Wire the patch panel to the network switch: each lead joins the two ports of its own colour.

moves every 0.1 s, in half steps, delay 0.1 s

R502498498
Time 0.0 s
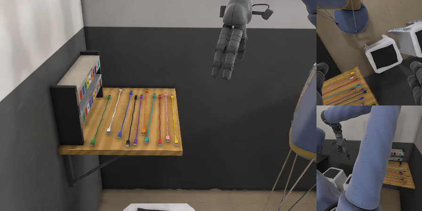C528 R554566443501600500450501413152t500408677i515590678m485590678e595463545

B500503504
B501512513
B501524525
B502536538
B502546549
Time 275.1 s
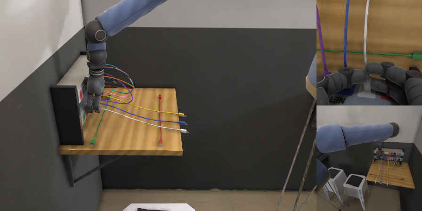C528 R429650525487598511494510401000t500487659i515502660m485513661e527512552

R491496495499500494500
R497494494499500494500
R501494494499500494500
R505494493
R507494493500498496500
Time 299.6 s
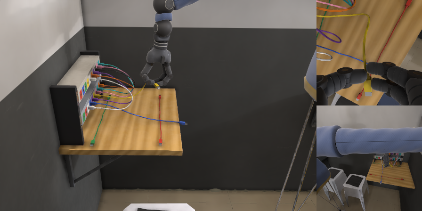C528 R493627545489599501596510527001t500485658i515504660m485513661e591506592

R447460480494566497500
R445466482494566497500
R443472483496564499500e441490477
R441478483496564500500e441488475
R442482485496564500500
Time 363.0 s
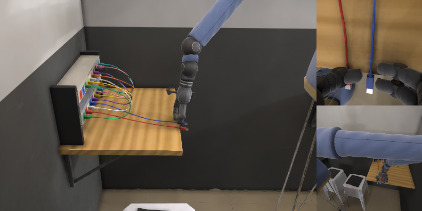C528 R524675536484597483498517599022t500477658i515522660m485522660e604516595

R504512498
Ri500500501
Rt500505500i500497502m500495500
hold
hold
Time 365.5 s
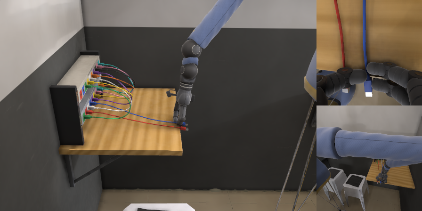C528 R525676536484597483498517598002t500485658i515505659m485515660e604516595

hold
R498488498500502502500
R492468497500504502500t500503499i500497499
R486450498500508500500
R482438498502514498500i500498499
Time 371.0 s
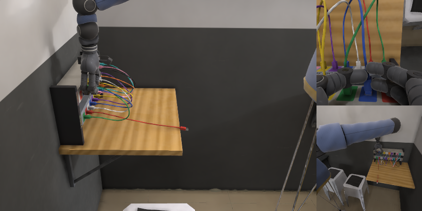C528 R431624514496600507490507401001t500485659i515504660m485514661e527503553

R494496497500496500500t500515491i500489493m500487493
R490496497500494500500t500519488i500485490m500483490
R488498497500492502500
R482496498501492506500
R475498497501496508500
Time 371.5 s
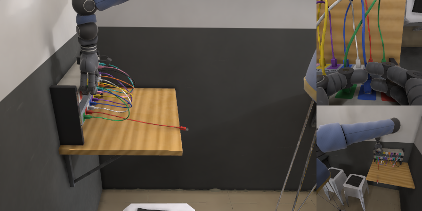C528 R429624515494600507495507400000t500487658i515504660m485513661e527503553

R473500497501500508500m500483490
R473498495501504508500
R475496495500508504500
R481496492500510498500
R487494494500508496500
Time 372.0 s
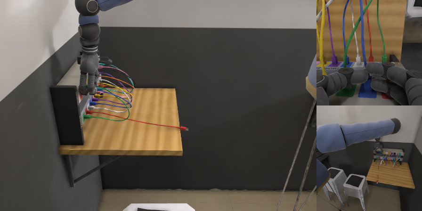C528 R429624514491599508490507401000t500486658i515503660m485514661e527505552

R495494495500500496500
R500494496500494496500
R503494496500494496500
R505494495500496496500i500485490
Rt500519488
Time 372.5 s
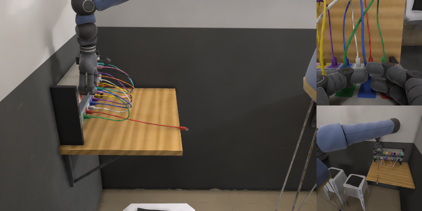C528 R429624514495600508492507401000t500486658i515503660m485513661e526504552

hold
hold
R500494496m500483490
R498494496
Rt500512491i500492493m500489493
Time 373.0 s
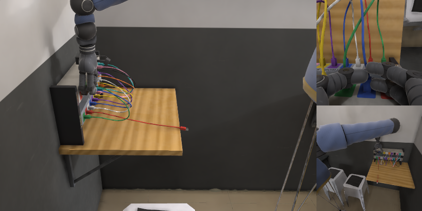C528 R429624514496600508492507401000t500487659i515503660m485513661e526504552

Rt500500498i500507498m500500497
Rt500491501i500517499m500508499
Rt500489502i500518500m500509499
Rt500489502i500515501m500509500
Rt500492501i500506501m500504501
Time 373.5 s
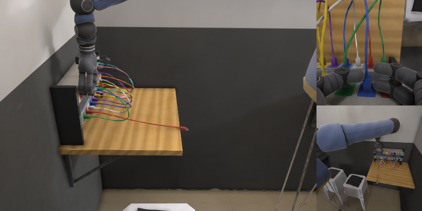C528 R429624514495600508492507401018t500478659i515519659m485519660e526504551

Rt500499499
hold
Rt500503499i500499500
hold
Rt500501500
hold
R504494498
R510478497500498500500e500476500
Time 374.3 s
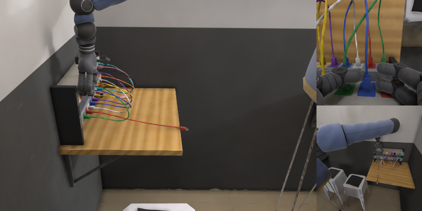C528 R429624514495600508493507401022t500477659i515522660m485522660e526504552

R522458499500490500500e507454505
R544450501500466498500e527450525
R569458504498442496500e548466545
R577470507498422496500e557476551
R580484508498412496500e556486550
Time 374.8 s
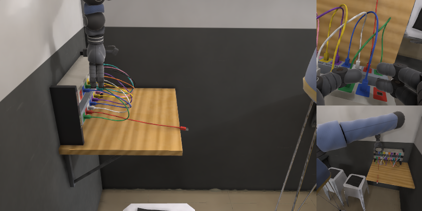C528 R440615515494600505523506403022t500477659i515522660m485522661e533493558

R579490506497410494500e554492546
R579492504499408494500e551490540
R579494504499408494500e549498536
R581498506501410494500e551508538
R583502506501410496500e549508534
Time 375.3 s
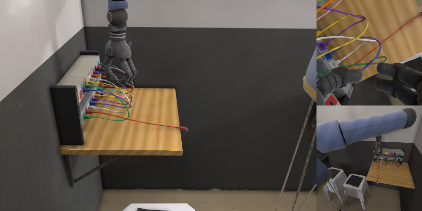C528 R463613517496600500592504461022t500477659i515522660m485522661e551490573

R585512506503408496500e548506532
R590522507504408498500e548506528
R592532509504408500500
R594546507504410501500
R598560508504412503500
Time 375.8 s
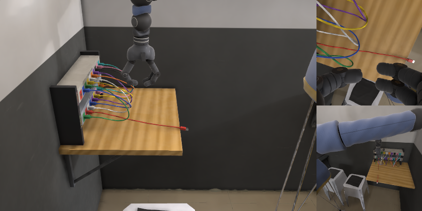C528 R484619520496600500593504536022t500477659i515522660m485522661e563491580

R596574508503418506500e573536537
R592582509501426506500e577538537
R588586507499432508500e577542533
R586586508497436508500
R582588510495438509500
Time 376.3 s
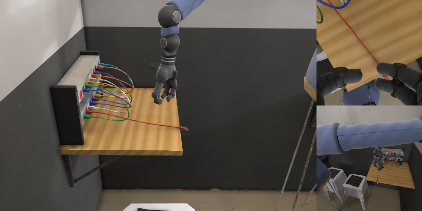C528 R510643522490599496542508590022t500477659i515522660m485522661e585503590

R578586511495442507500
R563580508497454506500
R543572505497468504500
R524560501496482502500
R510546499498492502500
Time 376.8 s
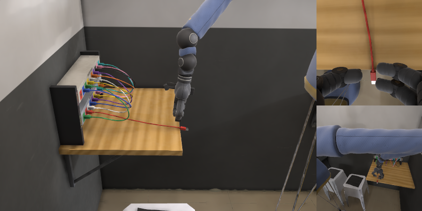C528 R524665524488599489506512599022t500477659i515522660m485522660e594510593

R504524498e498516498
R502506498500500500500
hold
hold
R506508499501496506500e519514504
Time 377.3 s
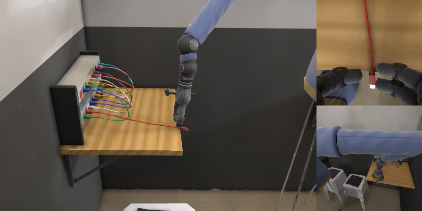C528 R524668524488599488505512599022t500477659i515522660m485522660e593512593

R506518499501490512500e533522508
R508524501502490514500e535524508
R506524501501492512500e525524503
R504526500
R502524498
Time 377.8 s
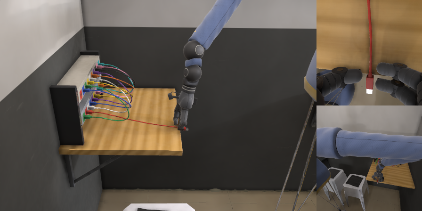C528 R525675525480597488497511599022t500477659i515522660m485522660e598518594

R500514498
hold
Rt500504500i500496501m500494499
hold
Rm500495500
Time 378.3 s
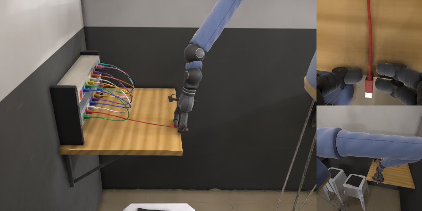C528 R524676525480597488497511599016t500479658i515519659m485518660e598519593

Rt500503501i500496501m500495500
Ri500496501m500495500
Rt500503501i500496501m500495500
Rt500498501i500496501m500501500
Ri500496501m500501500
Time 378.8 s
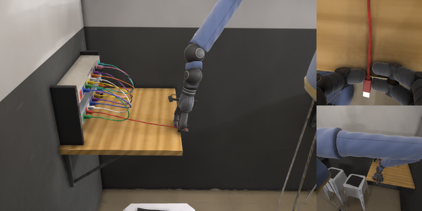C528 R524676524480597488497511599009t500482658i515513660m485514661e598519593

Ri500495501
Ri500496500
Rt500501501i500501500m500499499
Rt500504499i500499499m500496498
Rt500506498i500498498m500494497
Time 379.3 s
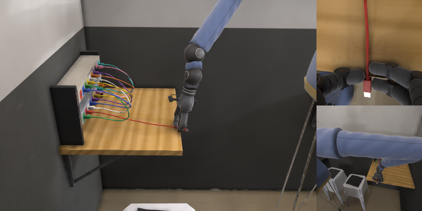C528 R524676525480597488497512599008t500481657i515509659m485514660e598519593

Rt500506498i500496498
Rt500505499m500494498
Rt500505499
hold
Rt500506498i500497499
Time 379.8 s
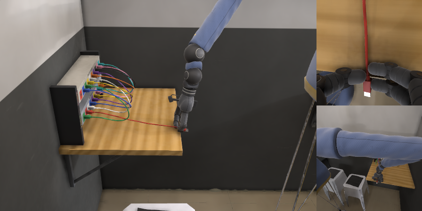C528 R524676524480597488497512599004t500483657i515507658m485513660e598519593

hold
R500490498500502500500
R492470499500506500500m500494497
R486450498500510502500
R481438496500512500500t500504499i500499500m500495498
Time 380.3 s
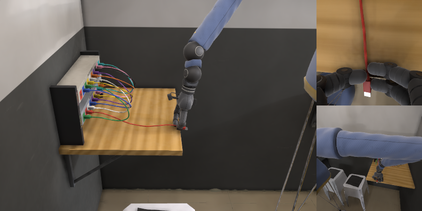C528 R523671525479597489501512599002t500484657i515506658m485513660e600517594

R475432493500520498500t500502500i500500501m500496499
R466424486501534496500
R459422481501548494500t500503498i500498499m500495498
R455424475499556492500t500505498i500497499m500494498
R452426474499562492500i500497498m500494497
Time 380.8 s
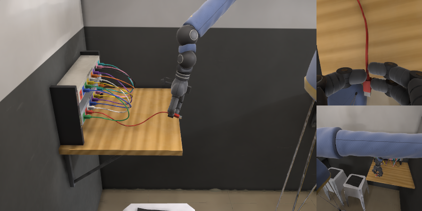C528 R513653522480598495535512593003t500484658i515506659m485513661e596514593

R452428474497564492500t500506497i500496498m500493497
R452428474497566490500t500507497m500492497e431482480
R452428474495566491500e431474478
R452432474495564493500i500496498m500492496
R453438476493564495500
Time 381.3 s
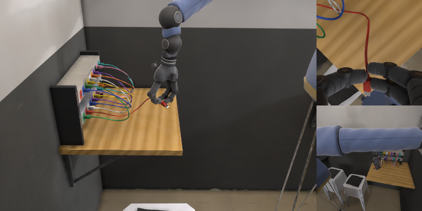C528 R501634516487599501582511557001t500485658i515506659m485512661e580508588

R449442478494564497500
R447448480494564497500
R447454480492564499500
R447460482492564501500e462488483
R448466484494564503500
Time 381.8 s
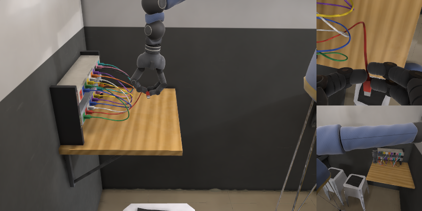C528 R486622511489599500599511500001t500485658i515506659m485512661e568505583

R446470484495564505500
R442478485495564507500
R442482487497564508500
R440488489497564508500
R440492489499564508500
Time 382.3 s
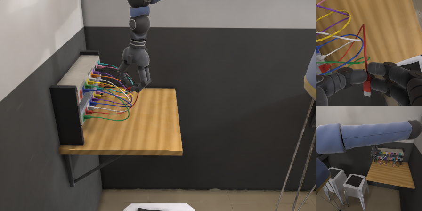C528 R470617508485599503582514444001t500485658i515506659m485512661e557505577

R438496489499564510500e447496466
R438498489501564510500e443490461
R438498489503564510500
R438498487503562510500e428462442
R436500490505558509500e428456438
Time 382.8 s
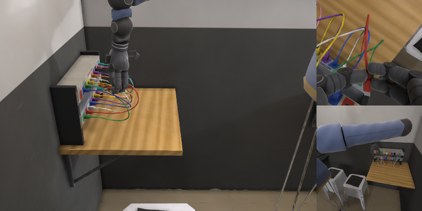C528 R453618506483598513535519408001t500485658i515506659m485512661e541501565

R435502494505550507500e432480438
R443512495503536506500e443506447
R451518498502520504500
R460516499
R468520500t500506497m500493496
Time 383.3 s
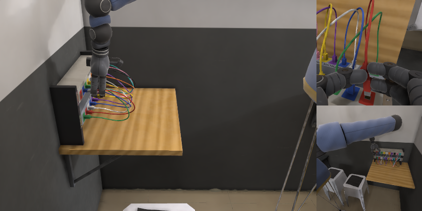C528 R438621506485597520507522403001t500485658i515506659m485512661e528499553

R478514499t500505498i500497499m500493497
R492504497t500504498m500494497
Rt500503499i500499500m500495498
Ri500498499
hold
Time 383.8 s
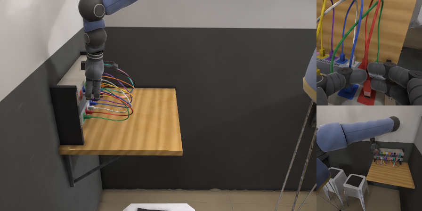C528 R434624506484597521508522403002t500485659i515506660m485513661e526501551

R500496498t500504498m500494497
R498498496502500500500
R495498495
R495498495502502500500
R496498499
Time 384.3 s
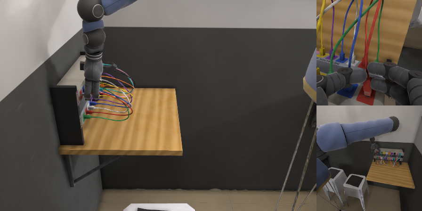C528 R433624506485596522507523403002t500485659i515506660m485513661e525501550

R498498500500502500500
R500496500500508500500
R499496494500514500500
R495496489500516500500
R492496487500516500500
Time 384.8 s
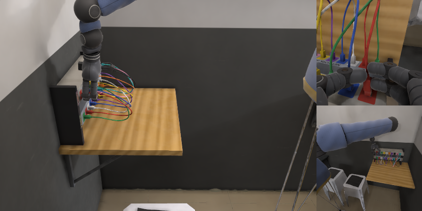C528 R432624505487597523499523403002t500485659i515506660m485513662e522502547

R495496491500512500500
Rt500505497i500497498m500493496
Rt500506497
Rt500507497i500496498m500492496
Rt500507496
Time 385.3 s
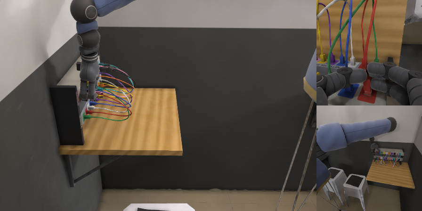C528 R432624505488597523494523403002t500485659i515505660m485513662e521502546

Rt500508496m500491496
hold
R493496495i500495497m500490495
R489496495500498502500t500509495
R485496496500496504500m500490494
R483496496500496504500t500510495i500494497m500489494
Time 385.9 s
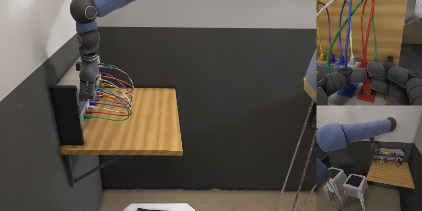C528 R431624504488596523494523403001t500485659i515505660m485512662e521503545

R479496496501496506500t500510494i500494496
R471496497501496510500
R473498495501500508500t500511494i500493496m500488493
R473496495501506506500
R477494495500508502500t500512494i500493496
